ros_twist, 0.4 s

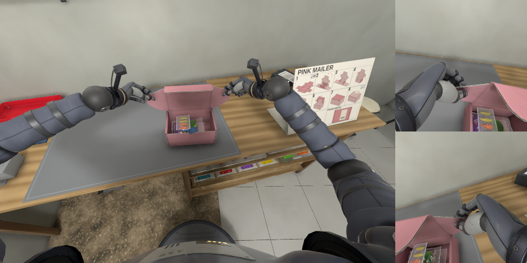R 644 -149 189, 26 70 -66, 94 -34 0, 1, tips 15 37 125, 24 51 126, 6 55 126, -10 40 66, -21 38 59. L 629 169 189, 31 -67 -67, -91 -42 1, 5, tips 15 -37 125, 21 -59 125, 4 -54 126, -12 -57 123, -28 -61 110. Base. Head -3 52. Camera 125 -3 578, 62 -3 -78, -5 -100 0

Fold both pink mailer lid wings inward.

right_twist: {linear: {x: -0.080, y: 0.043, z: 0.000}, angular: {x: 0.03, y: -0.03, z: -0.94}}
right_gripper: {position: 0.000}
right_thumb: {thumb_x: 0.005, thumb_y: 0.030, thumb_z: -0.015}
right_index: {index_x: -0.004, index_y: -0.018, index_z: -0.007}
right_middle: {middle_x: -0.002, middle_y: -0.012, middle_z: -0.009}
right_ring: {ring_x: 0.000, ring_y: 0.000, ring_z: -0.006}
right_little: {little_x: 0.002, little_y: 0.000, little_z: -0.008}
left_twist: {linear: {x: -0.077, y: -0.049, z: 0.000}, angular: {x: -0.05, y: -0.04, z: 0.93}}
left_gripper: {position: 0.001}
left_thumb: {thumb_x: 0.000, thumb_y: 0.009, thumb_z: -0.002}
left_index: {index_x: 0.000, index_y: 0.014, index_z: 0.000}
left_middle: {middle_x: 0.000, middle_y: -0.007, middle_z: -0.001}
left_ring: {ring_x: 0.000, ring_y: 0.000, ring_z: 0.000}
left_little: {little_x: 0.000, little_y: 0.014, little_z: 0.000}
cmd_vel: {linear: {x: 0.000, y: 0.000}, angular: {z: 0.000}}
head: {pan: 0.00, tilt: 0.00}
